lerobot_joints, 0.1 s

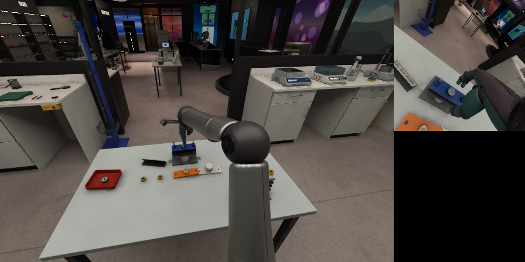R joints 12 36 22 71 -29 40 24, 712 20 168, 0 -1 -100, 100 -10 0, 56, tips 15 11 124, 23 82 125, 6 82 125, -10 40 66, -22 39 59. Torso joints 586. Base. Camera 29 130 672, 81 -22 -54, -26 -97 0
{"j1.pos": 11.6, "j2.pos": 35.9, "j3.pos": 22.4, "j4.pos": 71.2, "j5.pos": -29.1, "j6.pos": 40.5, "j7.pos": 24.5, "grip.pos": 58, "thumb_x.pos": 15.0, "thumb_y.pos": 11.2, "thumb_z.pos": 124.3, "index_x.pos": 23.4, "index_y.pos": 82.3, "index_z.pos": 125.4, "middle_x.pos": 6.3, "middle_y.pos": 81.8, "middle_z.pos": 125.4, "ring_x.pos": -10.0, "ring_y.pos": 40.5, "ring_z.pos": 65.9, "little_x.pos": -21.7, "little_y.pos": 39.5, "little_z.pos": 59.2, "t1.pos": 585.6, "forward.pos": 0.0, "left.pos": 0.0, "turn_left.pos": 0.0}

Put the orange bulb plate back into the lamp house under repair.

{"j1.pos": 10.7, "j2.pos": 27.3, "j3.pos": 20.7, "j4.pos": 83.5, "j5.pos": -30.5, "j6.pos": 37.1, "j7.pos": 28.5, "grip.pos": 58, "thumb_x.pos": 15.2, "thumb_y.pos": 10.5, "thumb_z.pos": 124.4, "index_x.pos": 23.4, "index_y.pos": 82.1, "index_z.pos": 125.4, "middle_x.pos": 6.3, "middle_y.pos": 81.6, "middle_z.pos": 125.3, "ring_x.pos": -10.0, "ring_y.pos": 40.5, "ring_z.pos": 65.8, "little_x.pos": -21.4, "little_y.pos": 39.5, "little_z.pos": 59.3, "t1.pos": 585.6, "forward.pos": 0.0, "left.pos": 0.0, "turn_left.pos": 0.0}
